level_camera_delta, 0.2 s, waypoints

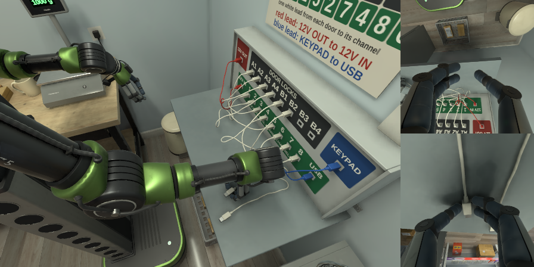R 77 639 277, -12 98 -13, 56 -4 -82, 18, tips 0 -18 145, 12 17 146, -12 19 147. L -272 492 636, 37 93 4, -10 0 100, 24, tips 0 21 146, 12 -20 146, -12 -20 146. Base. Camera 657, -4 76 64, 100 5 0

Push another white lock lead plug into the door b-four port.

R500503500500500500492t500504500i500497501m500495500 L501500500501500500499t500499500i500500500m500500500 B500500500
